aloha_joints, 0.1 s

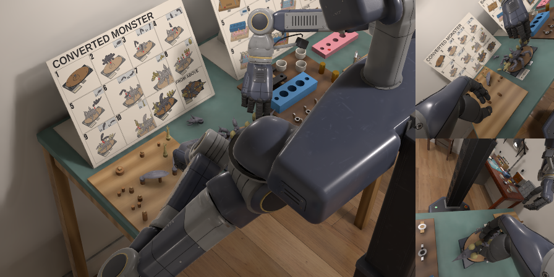R joints 41 73 -98 73 111 -85 -104, 430 -164 96, 2 -2 -100, -69 72 -3, 13, tips 15 33 125, 23 61 126, 6 61 125, -10 40 66, -21 39 60. L joints 70 57 -112 135 24 -75 51, 345 125 145, -1 0 -100, -94 33 1, 11, tips 15 -34 125, 24 -60 125, 6 -60 125, -10 -40 66, -22 -39 59. Torso joints 648. Base. Camera -402 787 1345, 50 -46 -73, -66 -75 1
[1.224, 0.997, -1.958, 2.364, 0.422, -1.312, 0.887, 0.12, 0.015, -0.034, 0.125, 0.024, -0.060, 0.125, 0.006, -0.060, 0.125, -0.010, -0.040, 0.066, -0.022, -0.039, 0.059, 0.722, 1.280, -1.713, 1.282, 1.939, -1.486, -1.822, 0.13, 0.015, 0.033, 0.125, 0.023, 0.061, 0.126, 0.006, 0.061, 0.125, -0.010, 0.040, 0.066, -0.021, 0.039, 0.060, 0.648, 0.000, 0.000, 0.000]

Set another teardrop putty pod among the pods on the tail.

[1.224, 0.997, -1.958, 2.364, 0.422, -1.312, 0.888, 0.12, 0.015, -0.034, 0.125, 0.024, -0.059, 0.125, 0.006, -0.060, 0.125, -0.010, -0.040, 0.066, -0.021, -0.039, 0.059, 0.720, 1.274, -1.714, 1.279, 1.935, -1.483, -1.824, 0.14, 0.015, 0.033, 0.125, 0.023, 0.061, 0.126, 0.006, 0.061, 0.125, -0.010, 0.040, 0.067, -0.021, 0.039, 0.060, 0.648, 0.000, 0.000, 0.000]
